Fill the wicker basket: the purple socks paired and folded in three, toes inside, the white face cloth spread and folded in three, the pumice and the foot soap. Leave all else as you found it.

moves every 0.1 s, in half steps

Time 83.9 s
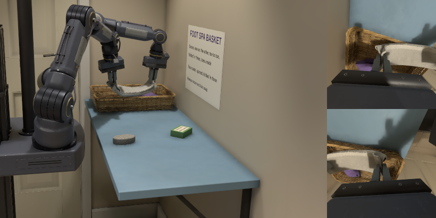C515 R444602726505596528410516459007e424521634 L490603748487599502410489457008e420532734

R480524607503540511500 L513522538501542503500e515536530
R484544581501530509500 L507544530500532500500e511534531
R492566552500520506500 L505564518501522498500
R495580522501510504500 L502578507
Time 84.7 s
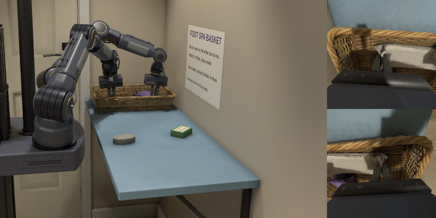C515 R441627742503596527403509478007e423539655 L492627754489599505403490476008e425542741

R499536497501500503500 L499538497
R499522497499500502500 L499524497501500498500
hold
hold
hold
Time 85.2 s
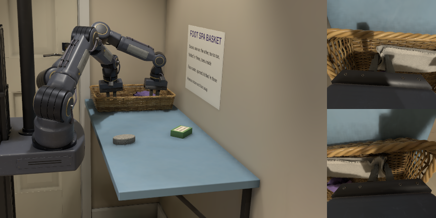C515 R441631742502596526403508478018e424542657 L492632754490599505403492476018e425544742

hold
hold
hold
hold
R501500496
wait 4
Le498506508
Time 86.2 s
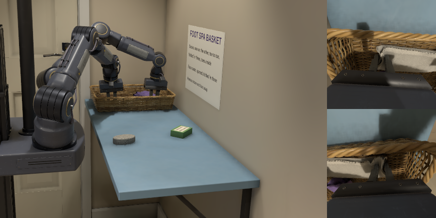C515 R441631742502596526403508478018e424542657 L492632754490599505403492476018e425544742

Le495514515
Le494518519
R497498497500500500518 L499500497500500500518
R489494494 L506496500
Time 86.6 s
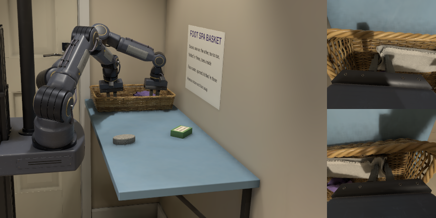C515 R441631742502596526403508478018e424541657 L492632754490599505403492476018e424546745

R481488494 L514490502
R481468494 L516470503
R489448496501500498500 L511446499499500502500
R494436492 L505424497
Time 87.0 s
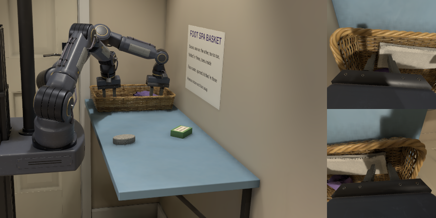C515 R438625741502596527403509478036e421538654 L495626755490599505403491476036e426546743

R498438487501500496500 L501412498501500503500
R502440480 L501400498
R505442472 L501390496
R512446451 L499392496
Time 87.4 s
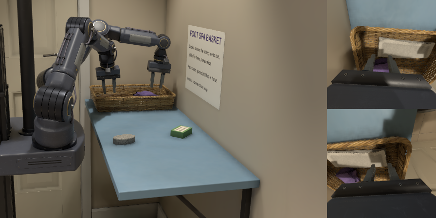C515 R439613738504596527403510478036e420532649 L495607755489599506403490476036e425541739

R515454427 L498410493
R522468398 L500442487
R528484375 L503474484
R530494361e522444394 L504492482
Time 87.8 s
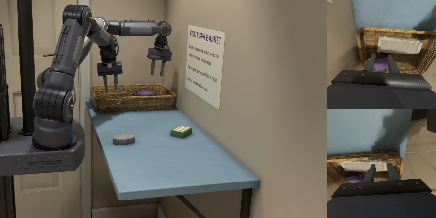C515 R443607719504596527403510478036e421520633 L495594753489599505403490476036e425538736

R530494361500498500500 L501496477500498500500
R529494358496488499500 L495496458501490498500
R524496361492474498500 L487496435499478496500e481480494
R521498356487456496500 L478498405500464494500e470470488
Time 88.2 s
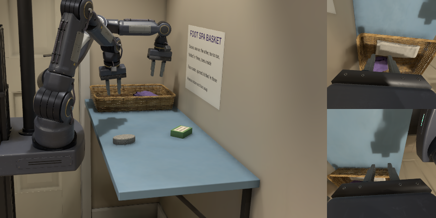C515 R449606690502596526405511470036e425511610 L495593745489599505405491469036e423535735

R520498355485442493500 L472500384500454494500e466462481
R518498354483436493500 L468500370500448494500
R517498356482436492500 L468500370500448494500
R519498357481434494500 L468502370499448491500
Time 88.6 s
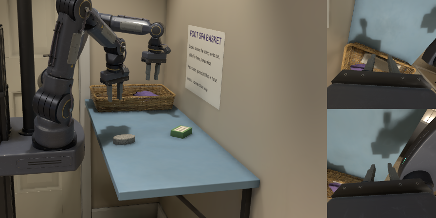C515 R453605661499599516427510432036e427509589 L489594720493600502421496439036e416527730

R518496359483436494500 L470502373499448491500
R514496359483440493500 L470506373500446494500
R511496363485444493500 L470510373499448496506
R505496367489450494500 L469518374499450496500
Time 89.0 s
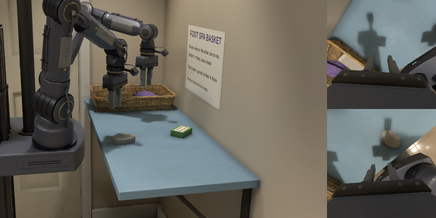C515 R457605632499600505462504407036e421511570 L483595694498600501448499414036e413521722

R500496370490454497500 L471524375499450496515
R491496373492460498500 L471532375499450497500
R487496378494466498500 L472538378499450497519
R481496383496472499500 L472542379498452499500
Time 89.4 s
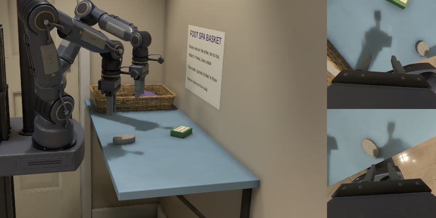C515 R455605606500600501490501400036e406516552 L478602668500600500481500402059e418519712

R481494384498474499500e419552425 L472544379500454500508e546508443
R479494384498474499500 L473544382500454500500
R479496382498474499500 L474546380500454500508
R478496379497474501500 L472546379498452499500
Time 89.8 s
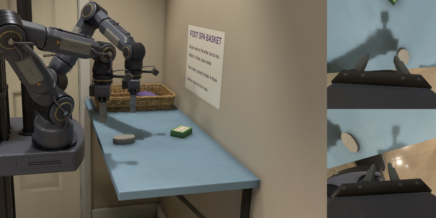C515 R451604582500600501509501400036e388528538 L472611643499600501514501401075e427521698

R478494386497476501500e426564463 L472544384498454499505
R482494400498478499500e440560470 L476538400498460499500
R485494417498482499500e454548479 L480530418498468499500
R491496451 L488516454499480497500
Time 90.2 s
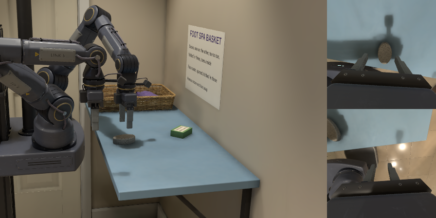C515 R448604562500600501525501403036e375540532 L468620622499600500541500409080e432524681

R495496482497496501500 L495506484
hold
hold
hold
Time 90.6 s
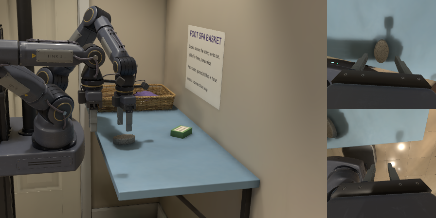C515 R447603559500600500526500404036e374541531 L467621620500600500544500410080e432524679

hold
R499498504 L499496504
hold
R499498504
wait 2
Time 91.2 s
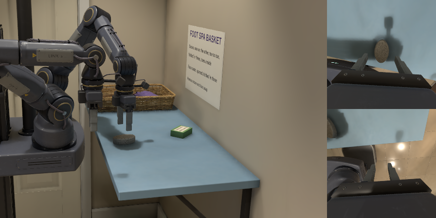C515 R447603560500600500526500404036e375541531 L467620620500600500544500410080e432524680

L497520501500498500500
L497540501500496500500
R499498502 L497550503
L497546501500498500500
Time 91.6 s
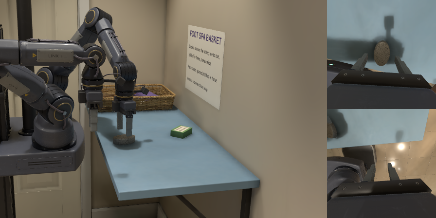C515 R447603560500600500526500403036e375541531 L467627620500600500546500411080e434526678

L497544501
L499540502
L499524502
L497508501
